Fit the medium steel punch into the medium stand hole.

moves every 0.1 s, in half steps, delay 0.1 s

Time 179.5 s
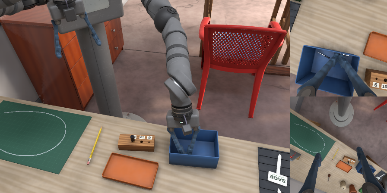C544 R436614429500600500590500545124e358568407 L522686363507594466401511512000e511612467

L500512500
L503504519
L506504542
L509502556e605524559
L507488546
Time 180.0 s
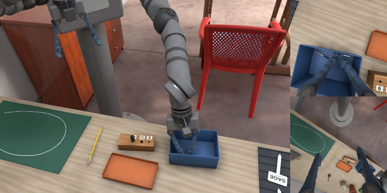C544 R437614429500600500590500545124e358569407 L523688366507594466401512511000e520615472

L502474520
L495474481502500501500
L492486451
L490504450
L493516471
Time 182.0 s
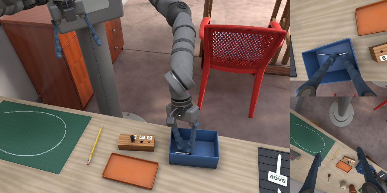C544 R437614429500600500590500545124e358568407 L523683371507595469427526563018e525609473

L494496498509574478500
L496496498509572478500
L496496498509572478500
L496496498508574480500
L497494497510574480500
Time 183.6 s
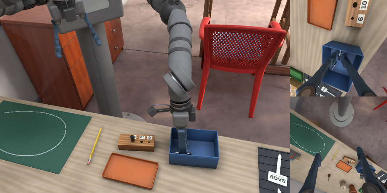C544 R437614429500600500589500545124e358568407 L521683370506596474516525596018e520605469

L503532499
L501528498
L498520499
L500512500499494502500
L498506499498482504500
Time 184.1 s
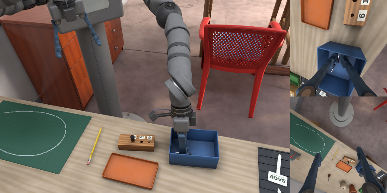C544 R437614429500600500590500545124e358568407 L521688370505597475516524596011e516607468

L500502500497470507500
L500500500497460512500
L500500500496452514500
L500500500495446517500
L498500499494442519500
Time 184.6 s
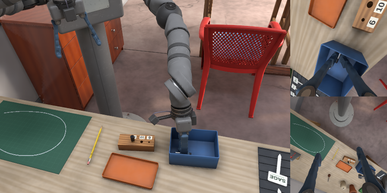C544 R437614429500600500589500545124e358568407 L521688370505597474488526596011e517608468

L500500500493440521500
L500500500494438524500e513516510
L498500499494438526500
L498502499495438528500
L498502499495438528500
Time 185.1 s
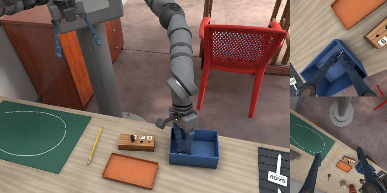C544 R437614429500600500589500545124e358568407 L521687369501596471446525580011e520610471

L500504500494438530500
L500504500494440530500
L500506500496442531500
L500508500496446531500
L500510500496452531500
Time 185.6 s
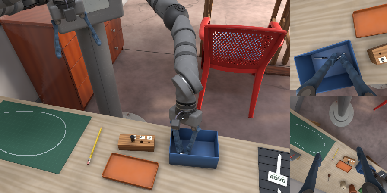C544 R436614429500600500590500545124e358568407 L521687369494594466414513550011e524613474

L499510502497456529500
L499512502498466525500
hold
L497510501501494509507
L496500500501508503500
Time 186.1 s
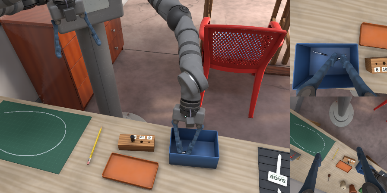C544 R436614429500600500589500545124e358568407 L522686369489592462405501530011e527615476

L494490500502520501500
L493480497502526501500
L495476496499526502500
L497480497
hold
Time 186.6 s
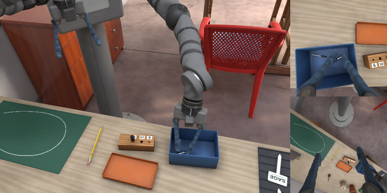C544 R436614429500600500590500545124e358568407 L521683368483592465410500543018e525612474

hold
hold
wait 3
L503502503500516489500
L504504506500534478500
L503504508502552468500
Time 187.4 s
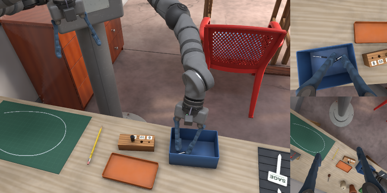C544 R437614429500600500589500545124e358568407 L521683369484593466414504550018e525612474

L503506508502562464500
L504506506505568461500
L504508506505570461500
L503510503509572463500
L503512503508568464496
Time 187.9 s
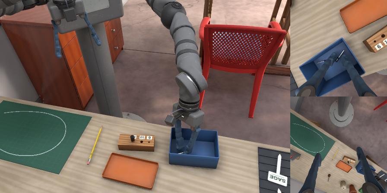C544 R437614429500600500590500545124e358568407 L522684370494596474448520583018e519608469

L502518501508552475500
L502522501504532484492
L502518501503516493500
hold
hold
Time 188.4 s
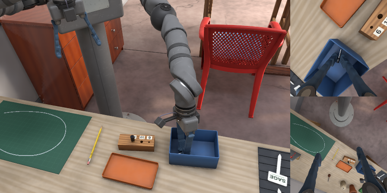C544 R437614429500600500589500545124e358568407 L522688370500598478472521594010e510607466

L498502499500498500500
L500502500499494502500
L500502500500488504500
L500502500499480508500
L497502501500474511500
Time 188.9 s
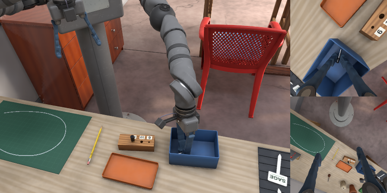C544 R437614429500600500590500545124e358568407 L522688370499597478467521592010e510608465

L499500502499468513500
L499500502500464515500
L499500502500458515500
L497502501501454513500
L499502502502452510500
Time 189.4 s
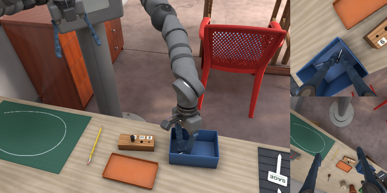C544 R437614429500600500589500545124e358568407 L522688370496597477443517580010e512608466

L500502500503450508500
L500502500504448506500
L500502500504448506500
L497500501504448506500
L497500501503450508500
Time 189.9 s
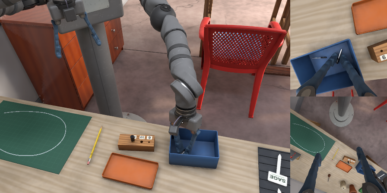C544 R437614429500600500590500545124e358568407 L521688370499598478418511556010e510608466

L497502501501454507500
L500502500501458509500
L500502500501464509500
L500502500500470506500
L498502499500482504500
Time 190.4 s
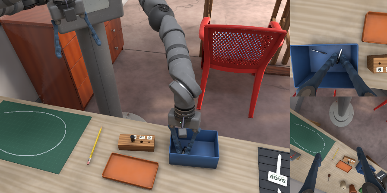C544 R437614429500600500589500545124e358568407 L521688371499598479405506530010e509608465

L500500500498492504508
L497490497492506508500
L497478492482516512500
L496466488475522518500e597522549
L495464487473524519500
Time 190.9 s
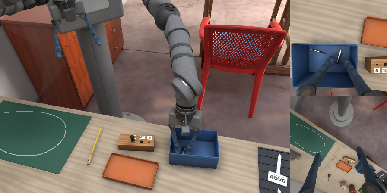C544 R437614429500600500589500545124e358568407 L521686370493596472405503532018e519609470

L496472490479518513500
hold
L499492497494504504500
L500498500
hold
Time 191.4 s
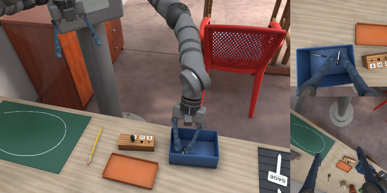C544 R437614429500600500590500545124e358568407 L520682368485592464408500539018e526612474

hold
L497512497500502500495
L496524494
L494532493
L493530495499500502500
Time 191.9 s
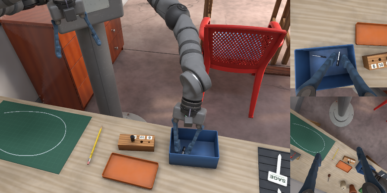C544 R437614429500600500590500545124e358568407 L520685368484592464409500540018e524613473

L497524497
L499518497
L501512498
hold
hold
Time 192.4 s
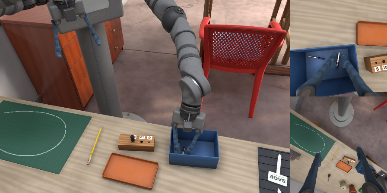C544 R436614429500600500589500545124e358568407 L519688367484592464408499540013e521614473

L502506501500500500496
hold
L502506501500500500496
L502506501500500500504
L500506500
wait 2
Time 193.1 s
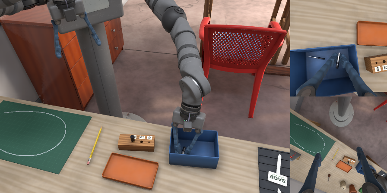C544 R436614429500600500590500545124e358568407 L519688367484592464408500540008e522614473

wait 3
L499490502
L499470502
L494436504
L488406508
L472392514500498500500
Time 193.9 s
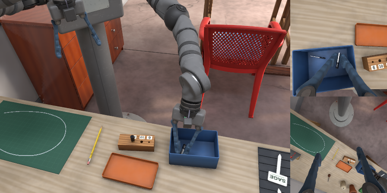C544 R437614429500600500589500545124e358568407 L519681368484592463408500540008e526611474

L455394525
L433416537502498501500
L414446546502498501500
L402486552502498501500e526512522
L400518554502496501500
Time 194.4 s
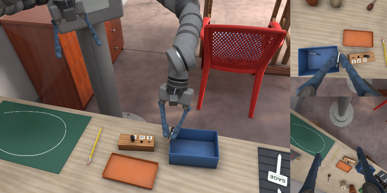C544 R437614429500600500589500545124e358569407 L505665374485592463408501538008e536606479

L416554545
L436576534
L461576521
L480562511
L491538505
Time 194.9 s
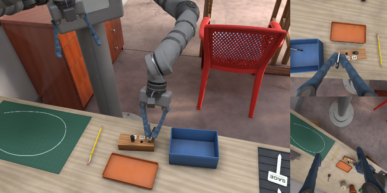C544 R437614429500600500590500545124e358568407 L493677381485592464407500537008e535615482

L497522501
hold
L500504500500500500510
hold
L500500500
hold
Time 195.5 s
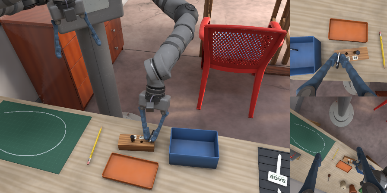C544 R437614429500600500590500545124e358568407 L493680381485592464407500537008e534616482

hold
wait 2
L500498500
L502494501497500501500
L505494509490500504500
L509494519479500509500
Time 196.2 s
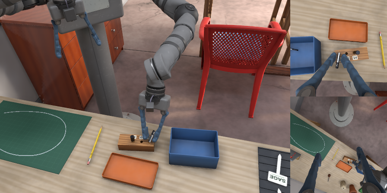C544 R436614429500600500590500545124e358568407 L493680381485592463407500537018e535616483

L512498529471500512500
L511496531469500513500
L508496523475500509500
L504498512484500506500
hold
